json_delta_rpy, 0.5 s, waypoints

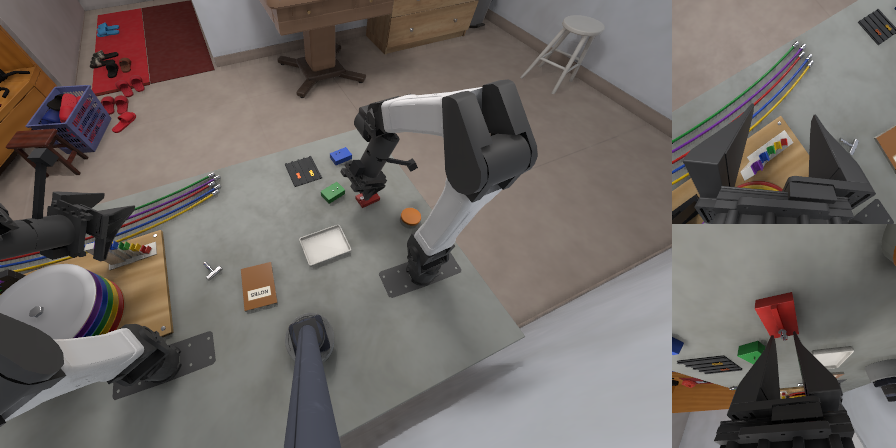R 308 -254 834, -5 39 -92, -99 -14 -1, 24. L 375 310 967, 56 -39 -73, -65 -76 -9, 75. Camera -96 -23 1430, 49 -17 -86, -34 -94 0

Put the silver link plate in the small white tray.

{"right": {"position": {"x": 0.2, "y": 0.4, "z": -6.3}}}
